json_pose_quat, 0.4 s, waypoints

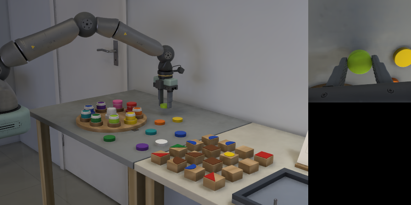R 679 -256 51, 0 0 -100, 0 -100 0, 43. Camera -478 -1511 522, 63 73 -26, 75 -66 0
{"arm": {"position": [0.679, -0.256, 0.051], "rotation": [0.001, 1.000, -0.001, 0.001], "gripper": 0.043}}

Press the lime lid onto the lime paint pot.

{"arm": {"position": [0.620, -0.257, 0.104], "rotation": [0.000, 1.000, -0.001, 0.000], "gripper": 0.032}}
